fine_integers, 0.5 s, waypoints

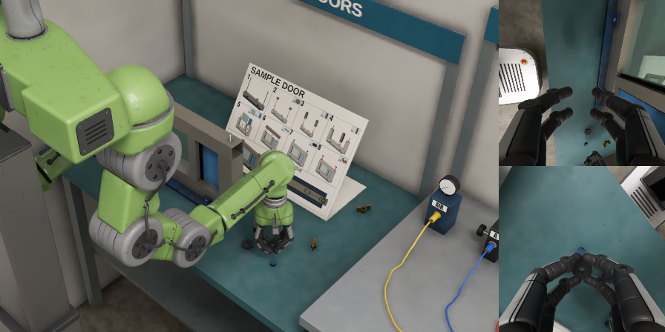R 468 -191 826, 1 0 -100, -70 71 -1, 0, tips 19 -7 146, 18 8 146, -18 10 145, -18 -8 146. L 375 144 907, 34 -6 -94, 94 2 34, 28, tips 18 22 147, 18 -22 146, -18 -22 146, -18 21 147. Base. Camera -498 -970 2121, 57 51 -64, 67 -74 1
46800,-19140,82626,-11890,29028,-62,0,1902,-729,14567,1842,841,14576,-1842,951,14507,-1842,-839,14601,37512,14378,90714,20017,20183,2853,2793,1842,2207,14655,1842,-2186,14620,-1842,-2163,14624,-1842,2144,14653,0,0,0

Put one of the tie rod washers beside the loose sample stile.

49867,-14432,93792,-11961,28982,-2,0,1825,-766,14588,1842,680,14508,-1842,1039,14477,-1842,-788,14595,37528,14386,90707,20026,20241,2760,2784,1842,2133,14646,1842,-2257,14632,-1842,-2243,14616,-1842,2089,14623,-5,-41,0
